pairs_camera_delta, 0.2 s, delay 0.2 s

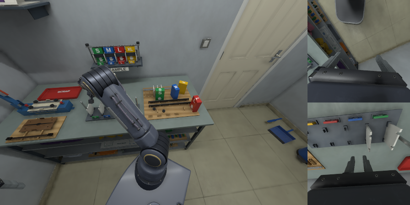R -394 -34 798, -4 36 93, -99 8 -8, 24. L -469 315 302, 0 66 75, -45 67 -59, 110. Base. Head -63 49. Camera 737, 0 -66 -75

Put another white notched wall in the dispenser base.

R: position x=+85 y=-28 z=+31 rotation rx=+0.0 ry=+0.1 rz=+0.0 | L: position x=+0 y=+0 z=+0 rotation rx=+0.0 ry=-0.1 rz=+0.1 | base forward=+0 left=+0 turn_left=+0.0 | head pan=+0.1 tilt=+0.0
